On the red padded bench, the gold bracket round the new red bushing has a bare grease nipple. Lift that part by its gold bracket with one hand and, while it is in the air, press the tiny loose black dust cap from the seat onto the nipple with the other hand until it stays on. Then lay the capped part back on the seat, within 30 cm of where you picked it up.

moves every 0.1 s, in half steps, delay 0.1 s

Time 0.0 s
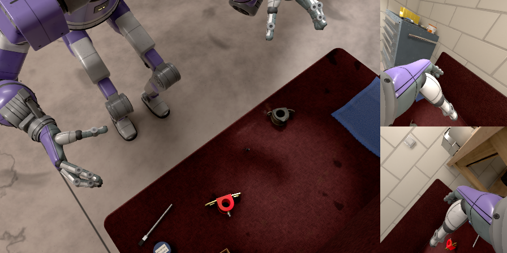C563 R440666319599514498498502400096t515488623i521606624m504606625r487607622e346695391 L550641380520549415402507481096t515512623i521394624m504394625r487393622e534683453

hold
Lm500502500
Li498500500m500519499r500511501
Li496500500m500544485r500542494
Li495500500m502554462r502563467
Lm502539457r503549448
Li498500500m502516471r502521458
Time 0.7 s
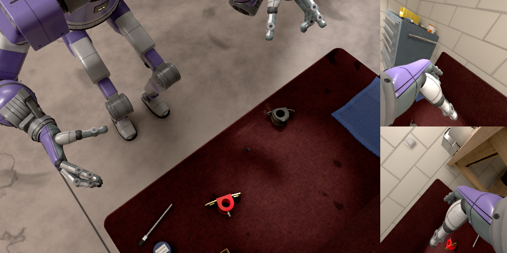C563 R440666319599514498498502400096t515488623i521606624m504606625r487607622e346695391 L550641380520549415402507481075t515512623i516395624m505449598r489452600e534683453

Lr501502478
Lm500501494
Lm500500495r500499496
Rm500498500
Ri498500500m500481499r500489501
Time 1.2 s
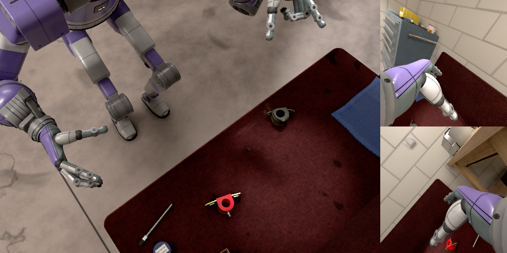C563 R440666319599514498498502400096t515488623i521606624m504606625r487607622e346695391 L550641380520549415402507481072t515512623i515394624m506457575r490460566e534683453

Ri496500500m500456485r500458494
Ri495500500m502446462r502437467
Rm502461457r503452448
Ri498500500m502484471
Rr501497481
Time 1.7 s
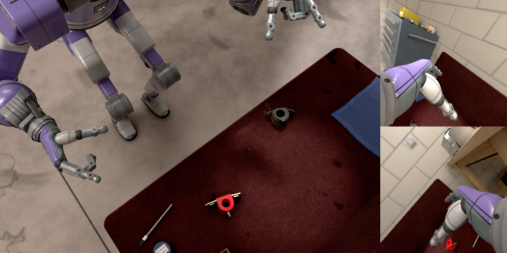C563 R440666319599514498498502400072t515488623i516604624m506545584r490540579e346695391 L550641380520549415402507481072t515512623i515394624m506457574r490460566e534683453

Rm500499494r500499493
Ri500499500m500500495r500500495
R500500500503500500500t500506502i500494502r500501497 L500502500t500494502i500505502
R501502498506500499500t500511501i500489501 L500504500501502498500t500489502i500511502
R501502496514502498500t500511501i500485501 L500506497504506498500t500489501i500511501
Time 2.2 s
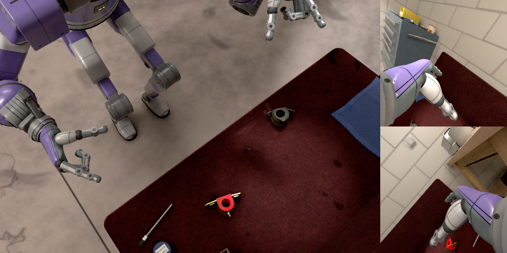C563 R440666319599514499498503400067t515491624i515601625m506543574r490540566e346695391 L550641380520549415402507481067t515509624i515398625m506457574r490460566e534683454

R500504493522502496500t500511500i500489500 L501510496506508499500t500490499i500512496
R500506490532502496500t500511500i500496500 L501516496508510499500t500492495i500510491
R501510488541502495500t500504500i500496500 L499520494511514495500t499490490i500512484
R502510484551504494500t500504500i500496500 L500526493512518494500t501488483i501511486
R503512482558504494500t500505500i500495500 L500530490513520495500t501490487i501510492
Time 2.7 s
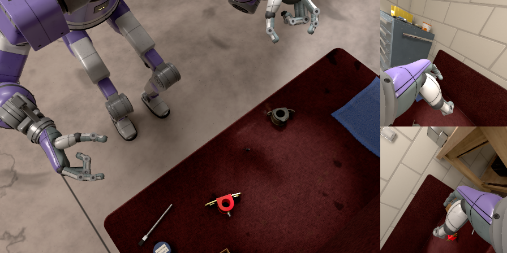C563 R440667316600510500497530405044t515506625i515586626m506543574r490540566e349696384 L549645379513555417401511492037t515490617i516420612m506457574r490460566e533684459

R503514482562506492500t501523498i501479498m500500498r500500497 L500532490516522494500t501489492i501510498
R503516482562506492500t499500500i500499500m501500500r500500499 L500532490516522494500t500490498i501511500
R506516485563508494500t499495500i499506500m500500501r500500501 L497532490515522493500t501489499i501505500
R510516485563510494500 L497534490515522493500t500496500i500501500
R516518487561514494500r500500501 L496534492515522493500t500497498i501508497m500500499r500500499
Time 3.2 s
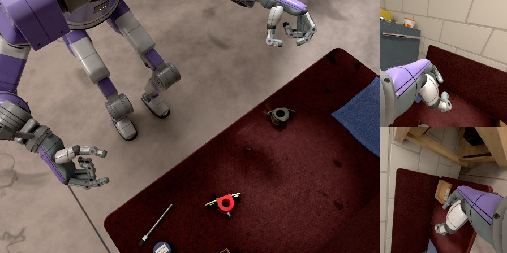C563 R442671312600503498496577437037t515511625i515582626m506543574r490540566e351693372 L548655376501566425402516513013t517473607i517434608m506457574r490460566e533684466

R520518489560518496500i500501500 L494536491514522490500t500503500i500502500m500500501r500500501e500494532
R524520490560520496500 L493538493513520489500t501498500m500500501r500500501
R529522494558522497500e535500461 L491538496513520489500t501493498i501506498m500500499r500500499
R533524494559526500500e542502458 L488538496513520489500t502483493i503515492m500500497r500500497
R540522496558530502500e546502459 L488538496511520491500t500499500i500500499m500499500r500501500
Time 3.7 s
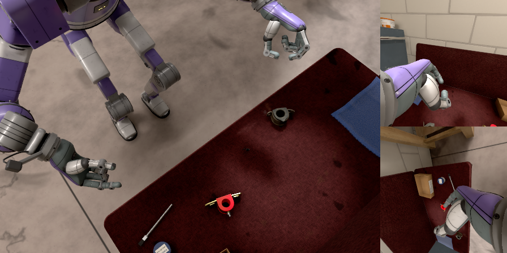C563 R448676309598504482493599488039t515510625i515584626m506543574r490540566e359692361 L546665375493575434409522534005t518468605i518440606m506457573r490459565e532684474

R541522497556530501500e551502463 L488538496511520491500t499505503i498492504r500500501
R543524498556530501500e558504467 L486542495511520488500t499508504i498490505m500500502r500500502
R546526498557532503500e562504471 L486542495511520488500
R547528499555536505500e567506474 L485542497511520488500
R547530499554538504500 L485542497511520488500
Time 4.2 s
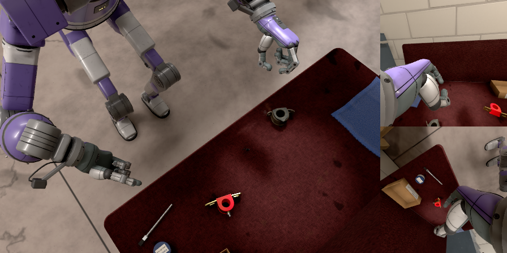C563 R459683307590521461496591541039t515510625i515584626m506543574r490540566e375693353 L543676374490582444419526553009t517470606i518436608m506457574r490460566e531683479

R547530499551538504500 L483542496509520487500
R552530500551540504500 L483542496509520487500
R554532499550542506500 L482544497509520487500
R553534501547542506500 L483542496509518487500
R555536502547542506500 L482544497510518485500
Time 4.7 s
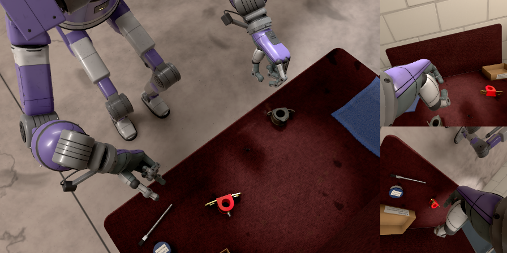C563 R472693307571547447514564576039t515510625i515584626m506543574r490540566e393695350 L538687374491588454434529569009t517470606i518436608m506457574r490460566e530683482

R555536502547544506500e575504509 L482546497510520485500
R556536501546546508500 L481546496508520486500
R555536502544546507500 L482544494508518486500
R555536502541546507500 L482544494509518487500
R557538503543548508500e543486498 L482546494509518487500
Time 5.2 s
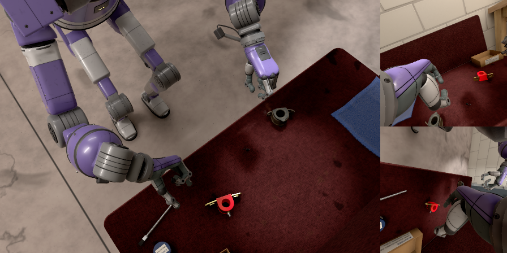C563 R486704307545574449545531584039t515510625i515584626m506543574r490540566e412694352 L533700373496593463451531582009t517470606i518436608m506457574r490460566e529683483

R555540505541548507500e526480487 L481546496508518486500
R553540505540550506500e522480486 L479546495509518484500
R553538505539550508500e523478485 L479546495508518486500
R553540505537550509500e524474483 L480546493508516486500
R547538504534546507500e522476486 L482542494506514487500
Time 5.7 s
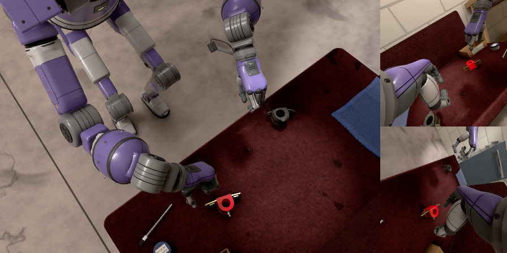C563 R500715309518593467578508562039t515510625i515584626m506543574r490540566e419688348 L528712372503595470469529591009t517470606i518436608m506457574r490460566e528686482

R539532503531542505500e521476488 L482536494508514489500
R535528503527536504500e519476487 L485532497507512490500
R529524501521528505500e519480491 L490524497504510491500
R523520502517524504500e521486498 L490522497503508492500
R516512502512516501500 L494514498502506497500
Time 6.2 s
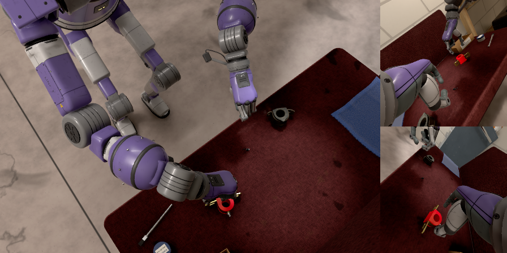C563 R509723311503599487594501534039t515510625i515584626m506543574r490540566e425682346 L525721371510596475483527595009t517470606i518436608m506457574r490460566e527688480

R510508500507510500500 L496508499501504498500
L498506499501502498500
R503502500500502500500
L500500500
hold
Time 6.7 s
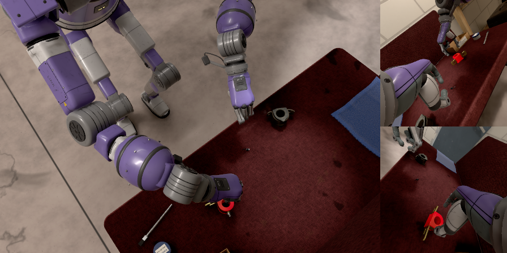C563 R511725311502600492596500527039t515510625i515584626m506543574r490540566e427681347 L524723371511596476485526596009t517470606i518436608m506457574r490460566e527688480

hold
R500504500 L501502496502500501500
R498510499 L505506486506502502500
R498520499 L511512474509502504500
R500530497502498501500 L518520461515504506500
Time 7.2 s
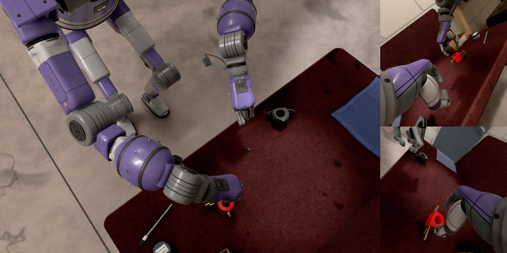C563 R511727311502600492596500527039t515510625i515584626m506543574r490540566e427682347 L525724368509597479486522597009t517470606i518436608m506457574r490460566e528688476

R501536498 L518528454519506508500
R500538497 L516532453519506508500
R500536497 L516534457517504507500
R501532498 L516536460515504506500
R501526498t500504500i500496500 L514534466512504504500
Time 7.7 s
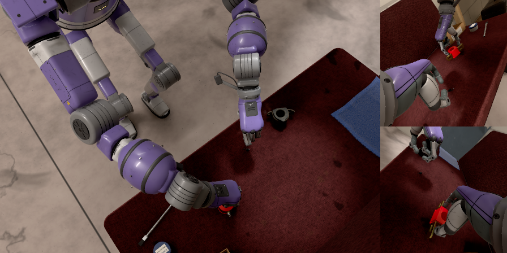C563 R511737310502600493596500528039t514510624i515584626m506543574r490540566e430681348 L530733357501600495489505599009t517470606i518436608m506457574r490460566e529689458

R501522498 L510526475510502503500
R500514497t501504500i500495500 L506514485
Rt501504500i500495500 L503506492502500501500
Ri501495500
Rt501504500i501499500
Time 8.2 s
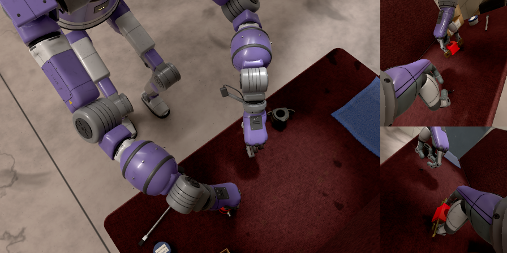C563 R511740310502600492596500528031t515515624i515578626m506543574r490540566e431681349 L531737354500600500490500600009t517470606i518436608m506457574r490460566e529689452

Rt500504500
Rt500504500
Rt500504500 L500502500
Rt501504500 L500506500
Rt501504500 L500508500500502500500
Ri500495499m500500499r500500499 L500510500
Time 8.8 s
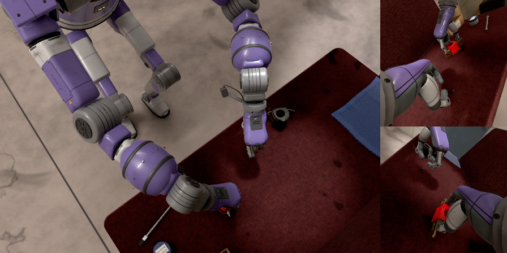C563 R511740310502600492596500528026t515520625i515579626m506543574r490540566e431681349 L531738354500600500490500600009t517470606i518436608m506457574r490460566e528689452

Rt501510498i501488498m500500497r500500497 L500512500
Rt501516496i501482497 L500512500
Rt502517496i502483497m500500497r500500497 L500510500
Rt501517496i502482497m500500497r500500497 L502512501500502500500
Rm500500497r500500497 L502512501
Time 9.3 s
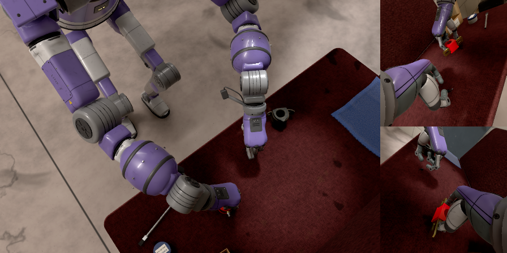C563 R511740310502600492596500528023t515522624i515576625m506544571r490540563e431681349 L531741354500600500491500600009t517470606i518436608m506457574r490460566e528690452

Rm500500497r500500497 L500512500
Rm500500497r500501497 L500510500
L500510500
Rm500500497r500501498 L500512500
L500512500
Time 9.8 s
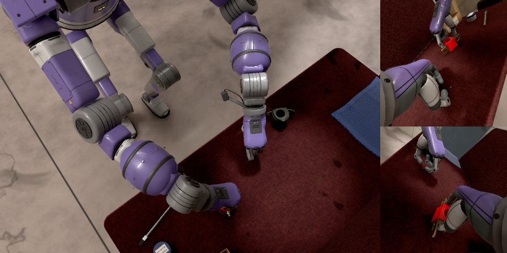C563 R511740310502600492596500528023t515522624i515576625m506544566r490541558e431681349 L531744354500600500492500600009t517470606i518436608m506457574r490460566e527690451

Rm500501497r500501498 L500510500
L500510500
L500512500
L500512500
L500510500
